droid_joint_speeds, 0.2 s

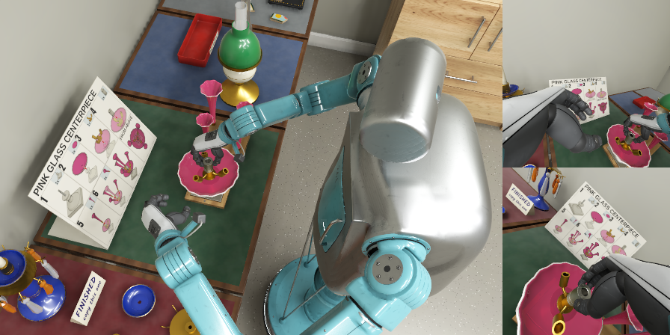R joints 24 30 -34 117 13 -85 47, 463 -189 153, 1 4 -100, 100 -9 0, 21, tips 13 27 124, 24 63 126, 6 63 125. L joints 56 41 -48 104 81 -53 46, 496 60 346, -23 -73 -65, -96 29 0, 40, tips 15 -19 125, 24 -74 126, 6 -75 125. Torso joints 407. Base. Camera 307 537 1308, 2 -53 -85, -100 -9 4

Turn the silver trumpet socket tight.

[0.07, -0.76, -0.07, -0.29, -1.24, -1.13, 1.21, 0.93, 0.000, 0.000, 0.000, 0.000, 0.000, 0.000, 0.000, 0.000, 0.000, 0.00, 0.00, 0.00, 0.00, 0.00, 0.00, 0.00, 0.58, 0.000, 0.000, 0.000, 0.000, 0.000, 0.000, 0.000, 0.000, 0.000, 0.000, 0.000, 0.000, 0.00]
